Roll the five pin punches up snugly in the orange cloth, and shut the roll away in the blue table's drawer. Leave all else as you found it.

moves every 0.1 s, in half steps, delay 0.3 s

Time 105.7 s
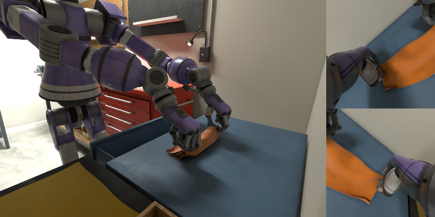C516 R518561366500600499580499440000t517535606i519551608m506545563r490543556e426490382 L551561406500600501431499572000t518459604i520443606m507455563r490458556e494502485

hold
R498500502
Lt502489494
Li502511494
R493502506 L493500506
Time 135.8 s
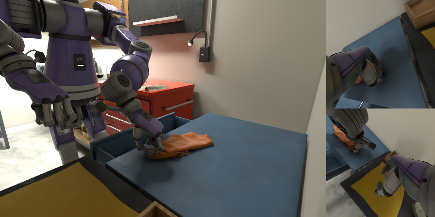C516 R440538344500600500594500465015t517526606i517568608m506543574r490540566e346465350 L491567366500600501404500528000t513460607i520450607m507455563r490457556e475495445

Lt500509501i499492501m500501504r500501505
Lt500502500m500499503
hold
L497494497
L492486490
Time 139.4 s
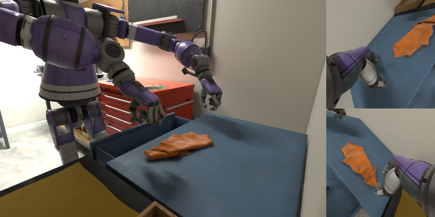C516 R489547373500600500594500466015t517526606i517568608m506543574r490540566e398476355 L550551434500600500457500590015t517474606i517431607m506457574r490460566e505476515

R536522552500452500500
R538524553500450500500e548494524 L500502498
R539524555500450500500 L494508483500498500500
R538522553500450500500 L488514464500492500500
R540522553502448500500 L483522438500486500500
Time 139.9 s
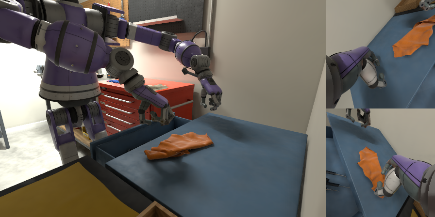C516 R496551384499600500600501499015t517526606i517568608m506543574r490540566e405477358 L550551433500600500457500590015t517474606i517431607m506457574r490460566e505476515

R540522551502450498500 L477530421500482500500
R538524553500450498500 L472536410500480500500
R533528550500454498500 L473538414500482498500
R524540536500468500500 L481544439500486498500
R513552522500480500500 L488552464
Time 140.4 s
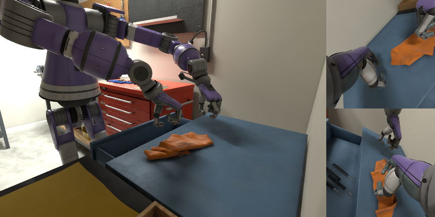C516 R506557397500600500591500542015t517526606i517568608m506543574r490540566e418480368 L545557420499600501448499586015t517474606i517431607m506457574r490460566e506479506

R506552509 L495548487
R500542502 L499536496
R500530498 L500528500
R500524498 L498526500
R500516500 Le498502492
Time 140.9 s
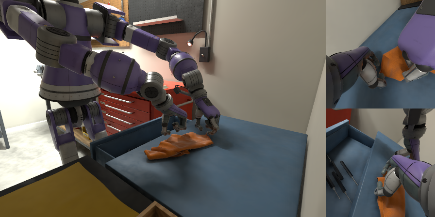C516 R511568404499600500580500560015t517526606i517568608m506543574r490540566e425492382 L542568408500600501442499581015t517474606i517431607m506457574r490460566e503487491

R500506500 L502504502500498500500
Li500500501
hold
Rt500502500i500498501 L500502500t500498500i500501501
R500504500t500505500i500496501 Lt500495500i500504501
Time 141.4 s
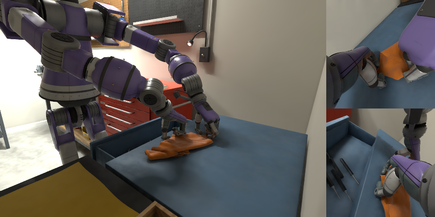C516 R510572404500600500580500560015t517526606i517568607m506543574r490540566e426495385 L542572408500600500441500581015t517474606i517432607m506457574r490460566e502489489

L500504500
Ri500495500 L500506502i500505500
Ri500495500 Li501505500
R498506498t500501500 L498506502t500499500
Rt500502500i500496501 Lt500498500i500504501
Rt500503500i500496501 Lt500497500i500504501
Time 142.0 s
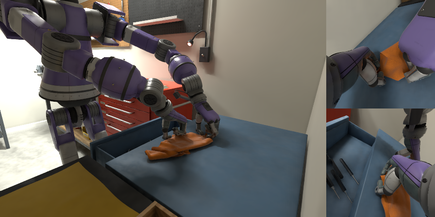C516 R511572404500600500580500560008t517531606i518564607m506543574r490540566e426495386 L542572408500600500441500581007t517469606i518436607m506457574r490460566e502489489

Rt500503500i500496501 Lt500497500
Rt500503500i500495500 Lt500497500i500504501
Rt500503500 L500506502t500497500i500504501
Rt500503500i500495500
Ri500496501 Lt500497500i500504501
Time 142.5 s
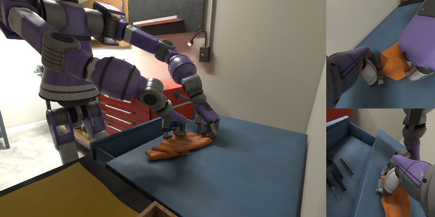C516 R511572404500600500580500560002t517534606i518559608m506543574r490540566e426495386 L542572408500600500441500581001t517466606i519443607m506457574r490460566e502489489

Rt500503500i500496501
Ri500496500 Lt500497500i500503501
Rt500504500i500495500 Lt501496500i500499501
Rt500504500 L498506500
Rt500505499i501496499 Lt501499499i500501500
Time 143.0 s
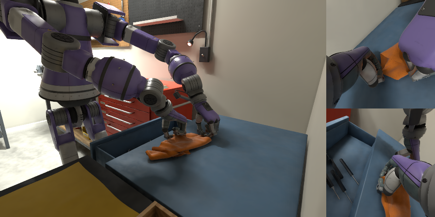C516 R511572404500600500580500560000t517538607i519554608m506543574r490540566e426495386 L542572408500600500441500581000t517463606i519448607m506457574r490460566e502489489

Rt501503498i501497498 L498504500t501494496i501507497m500500498r500500498
Rt502509495i502492495m500500498r500500498 Lt502488492i502512493m500500497r500500497
R498506498t502514491i503487491m500500497r500500497 L500504500t503485491i503513492m500500497
R498504498t502516490i502485491m500500497 L500506500m500500497r500500497
Rm500500497r500500497 Lt502485491m500500497r500500497
Rm500500497r500500497 Lm500500497
Rm500500497 Lm500500497r500500497
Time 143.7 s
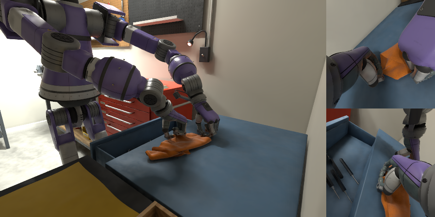C516 R511572404500600500580500560000t518540606i521553607m506543572r490540564e426495385 L542572408500600500441500581000t518461606i520449606m506457571r490460563e502489489

Rm500500497r500500497 Lm500500497
Rm500500497 Lm500500497r500499497
Rm500500497r500501497 Lm500500497
Rm500500497
Lm500499498r500499499
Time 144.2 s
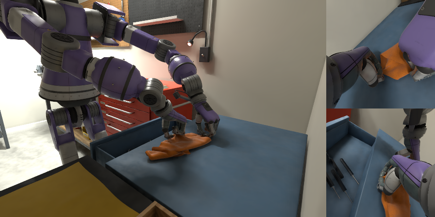C516 R510572404500600500580500560000t517540606i519552607m506544568r490540560e425495385 L542572408500600500441500581000t517461606i519449606m507456567r490460559e502489489

Rm500501498r500501499
Lm500499499r500499499
Rm500501499r500501499 Lr500499499
Rr499501499
hold
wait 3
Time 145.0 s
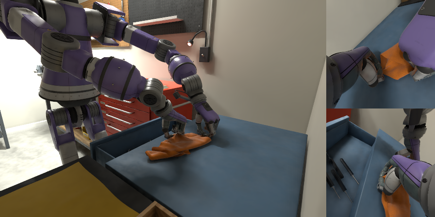C516 R510572404500600500580500560000t517540606i519552607m507545563r489543556e425495385 L542572408500600500441500581000t517461606i519449606m507455563r490457556e502489489

hold
hold
hold
hold
hold
hold
hold
hold
hold
hold
Li503513492
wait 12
R502488498 L498488500500502500500
R501470496 L498470500
R501448487502506498500 L499450496498500498500t503484490
R499438478503516495500 L496440491495500497500
R496428464504528491500 L495428485493500495500
R494416454506538489500i503486490e460434427 L494416481490502494500
R493412448508542488500e459426433 L495412478490500492500
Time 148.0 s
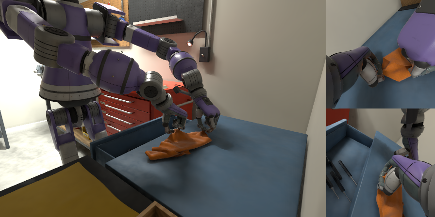C516 R511565402501600500582499557000t517540606i519552608m507545563r489543556e424492381 L542565408501600499441501581000t517461607i519449607m507455563r490457556e503487492

R494418452508540488500 L496418480490500494500
R496436462504532491500 L497436484491500496500i503513491
R497458476503520495500 L498458492495500497500
R500478490502510498500 L499480496498500498500
hold
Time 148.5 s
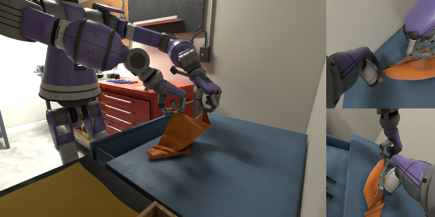C516 R510544390512599503595488528000t516540606i519552608m507545563r489543556e414476364 L541543403507599491442512581000t517461607i519449607m507455563r490457556e506480497

hold
R500502498
hold
hold
hold
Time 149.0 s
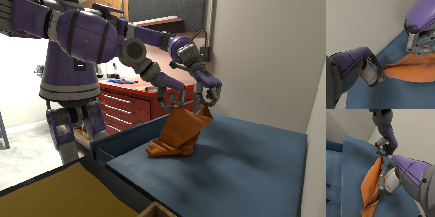C516 R510539388514599502597486521000t516540606i519552607m507545563r489543556e412472362 L540540402508599489442514580000t517461607i519449607m507455563r490457556e506478498

hold
L498502498e502494498
hold
L500502500
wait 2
L500500500
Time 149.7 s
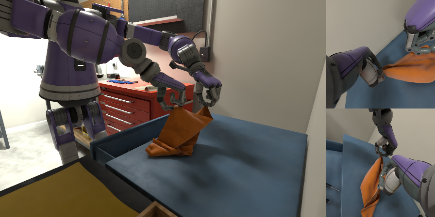C516 R510540388514599502597486521000t516540606i519552607m507545563r489543556e412472361 L540540402508599489442514580000t517461607i519449607m507455563r490457556e506477498

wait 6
R501488487502508498500 L503488497498500498500
R502474471503514493500 L509472494495498495500
R502454451502524489500 L514452489492496493500
R503442438501530487500 L517440486490494492500
R505430427501536484500 L523428483488494490500
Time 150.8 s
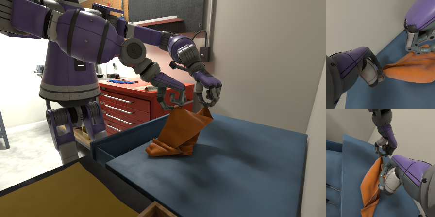C516 R510539387514599503597486519000t516540606i519552607m507545563r489543556e411472361 L540539402508599488442514580000t517461607i519449607m507455563r490457556e506477498

R506428423498538482500 L525426482485494489500
R512426422498538482500e477490487 L528424478485494489500
R519430426498536482500e490490494 L528430478485494489500
R525436435496534480500e502496500 L529436475485494487500
R530444442494530481500 L531442475485494487500
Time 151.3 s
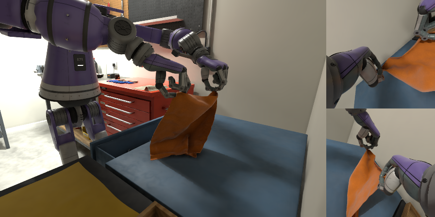C516 R511523371526596498596473493000t516540606i519552607m507545563r489543556e403470356 L546523397517596479440526576000t517461607i519449607m507455563r490457556e507474499

R536448447492528481500 L535446474485492487500e502490479
R540448448492526481500 L539448473485492487500
R542450450492526481500 L539450471484492485500
R541454454490524484500 L535456474487494486500
R533466464491518488500 L529466481490494490500t503484490
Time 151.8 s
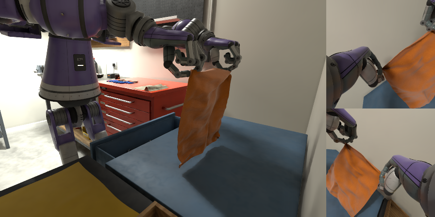C516 R518507354540591485585458468000t516541606i519552607m507545563r489543556e404469356 L554507391528591468440542568000t517461607i519449607m507455563r490457556e507471496

R523476475494514489500 L520476488492496491500
R509490486 L511490496i503514491
R500496492
hold
Lt503483489i503514490
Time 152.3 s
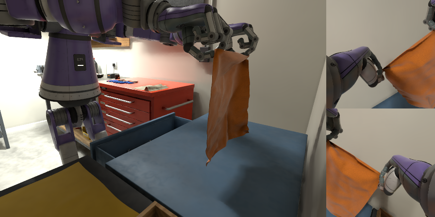C516 R528496344547584472572445457000t516541606i519552607m507545563r489543556e412469361 L562496384538583461441555560000t517461607i519449607m507455563r490457556e507471490

hold
hold
hold
R497504497
hold
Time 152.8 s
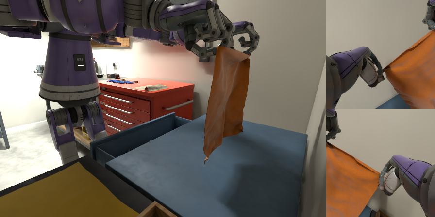C516 R529495343548583471570444456000t516541606i519552607m507545563r489543556e413470362 L562495383539583460442556559000t517461607i519450608m507455563r490457556e507471489

hold
hold
hold
hold
hold
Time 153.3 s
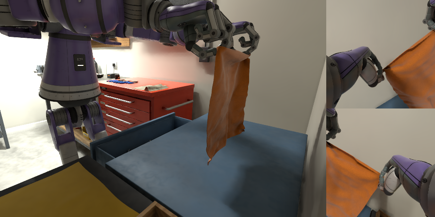C516 R529496343548583471570444456000t516541606i519552607m507545563r489543556e413470362 L562495383539583460442556559000t517461607i519450608m507455563r490457556e507471489

hold
hold
hold
hold
hold
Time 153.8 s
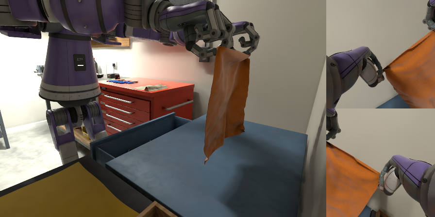C516 R529496343548583471570444456000t516541606i519552607m507545563r489543556e413470362 L562495383539583460442556559000t517461607i519450608m507455563r490457556e507471489

hold
hold
hold
hold
hold
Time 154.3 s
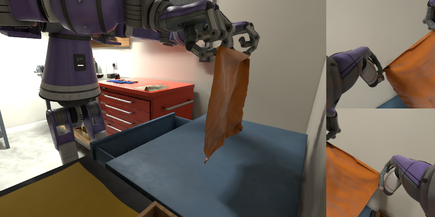C516 R529496343548583471570444456000t516541606i519552607m507545563r489543556e413470362 L562495383539583460442556559000t517461607i519450608m507455563r490457556e507471489

hold
hold
hold
hold
R511510485498500498500 L514510491498498498500
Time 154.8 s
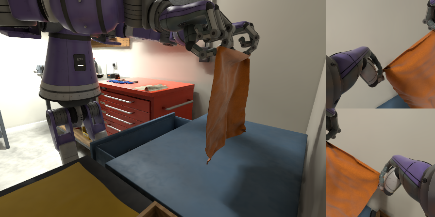C516 R529496343548583471570444456000t516541606i519552607m507545563r489543556e413470362 L562495383539583460442556559000t517461607i519450608m507455563r490457556e507471489

R527518474495500495500 L528518478495498495500
R539526463494500493500 L539526463494500493500
R541530462496500493500 L541530461494500493500
R526542476e529514529 L523542475498500498500
R503556495501500504500 L503558493503500503500
R481562516504500509500 L481566514508500507500
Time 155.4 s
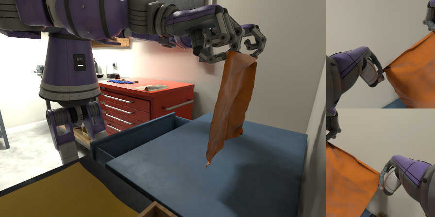C516 R534498339550581469569441458000t516540606i519552607m507545563r489543556e417472365 L567498379542581458443559557000t517461607i519450608m507455563r490457556e505473483

R467564528509500512500 L467566528510500510500e502516530
R457568536509500514500 L457566538513500512500
R450572542510500518500 L450570544515500513500
R445574547510500518500 L445576547516500515500
R445570547512500516500 L445572547514500515500
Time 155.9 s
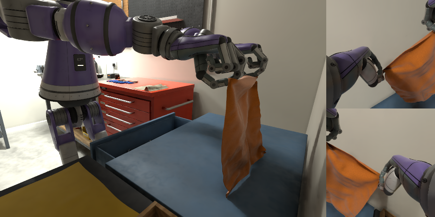C516 R533512339547583471571444456000t516540606i519552607m507545563r489543556e418477368 L566512378539583460442556559000t517461607i519450608m507455563r490457556e504479480

R443572547512500516500e468522484 L443574549514500515500
R443572547510500518500e471518488 L443574549516500515500
R443572547510500518500e474520491 L443572549515500513500
R445572547512500518500e476524495 L445570547513500514500
R444570545512500516500e477524497 L447572546513500514500
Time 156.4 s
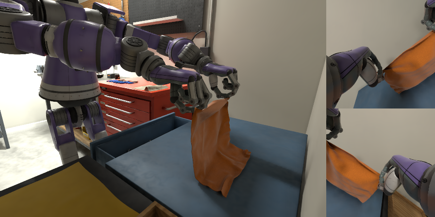C516 R519530351535591478577459452000t516540606i519552607m507545563r489543556e409484363 L552530390529591471436541565000t517461607i519450608m507455563r490457556e504484492

R445572547510500518500e479526498 L445574547516500515500
R444572545510500516500e482526502 L445570547514500515500
R446572544510500516500 L447570546513500514500
R451560539509500514500 L452560541513500512500e493508516
R457552536509500514500 L457554536513500512500
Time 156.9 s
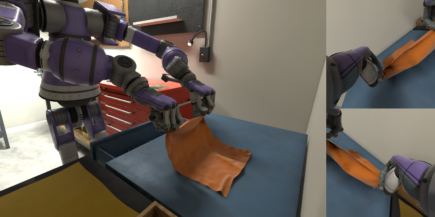C516 R504549363521597487582476449000t516540606i519552607m507545563r489543556e403490362 L537549403518597483432524569000t517461607i519450607m507455563r490457556e502489501

R464544530509500514500 L464542530511500512500
R465540528509500512500 L468540530511500512500
R471530525506500511500 L473532524508500509500
R474526520506500509500 L474526522508500507500
R479520517504500507500 L480518519505500505500
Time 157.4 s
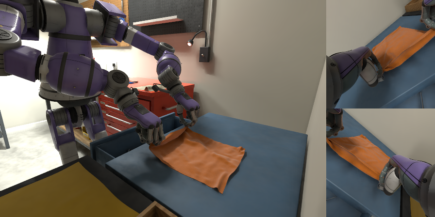C516 R491565374508600495585491447000t516540606i519551607m507545563r489543556e399496363 L524564413507600493430509570000t517461607i519450607m507455563r490457556e501492505

R483514514503500505500 L483514514505500505500
L490508510
R496504501 L497504505
hold
hold
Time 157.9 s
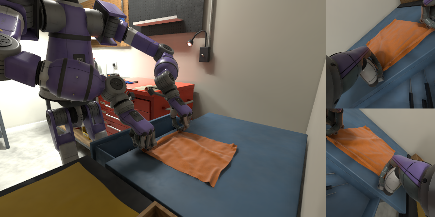C516 R485571379501600499585499447000t516540606i519551607m507545563r489543556e398498364 L518570419501600499429501571000t517461607i520450607m507455563r490457556e500494507

hold
Rt503511492i502490493m500500501r501500501 Lt502487491i502510492m500500502r500500501
Rt502500498i500502498m500498504r501499505 Lt501499497i500497498m500500504r500501505
Rt501488500i498514500m500497508r501497507 Lt500510500i498485500m500500508
Rt501485502i497516501m500499508r500499506 Lt500514500i497483501r500503507
Rt501486503i498514502r500499506 Li498485502r500502506
R500498502t500494500i499506500m500501504 Li499494501m500501505r500501505
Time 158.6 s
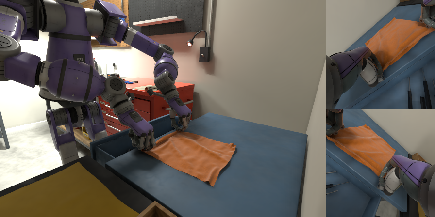C516 R484571380500600500585500447000t516540606i520552607m507544564r490542557e397498364 L517571419500600500429500571000t517461607i520449607m507455564r490458557e500494507

Rt500499499i500501500 Li500499500
hold
R495494497e500490492 L503494503
R490486492 L506486509
R486478491 L509478514
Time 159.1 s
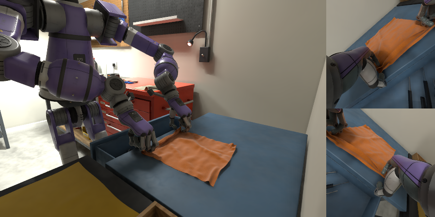C516 R484571380500600500585500447016t517525607i517568607m507543573r490540566e397498364 L518571419500600500429500571015t517474606i517431608m507456574r490460566e500494507

R483474496 L510474516
R471466508 L517464521
R463460526500498500500 L523450522
R456470551504486499500 L540440526500502500500e512454528
R452492570508472498500 L557444527
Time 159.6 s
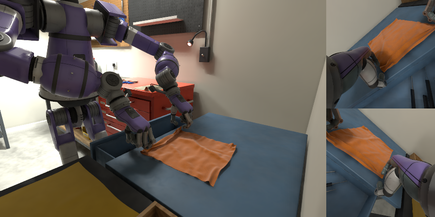C516 R482567378500600500585500447015t517526606i517568608m507543574r490540566e395495361 L519567422501600500429500571015t517475606i517432608m507456575r490460566e501491510

R451516584510460498500e468506493 L581448525500504502500
R455534594511452496500e473510500 L601454521500504502500
R462538588514454497500e482512502 L600462517500506500500
R467534577512458497500e489512504 L591468515
R474528559510468500500 L566480512500504500500
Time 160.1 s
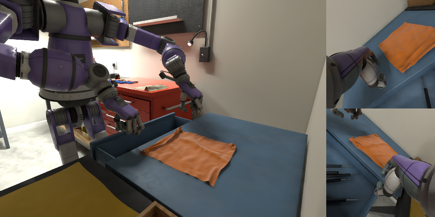C516 R470563392501600504593500463015t517526606i517568608m507543574r490540566e386495358 L532553428500600500430500572015t517475606i517432608m507456575r490460566e503481517

R484518540506478499500 L547482508
R491512523504488501500 L526492505
hold
R500500500502498500500
hold
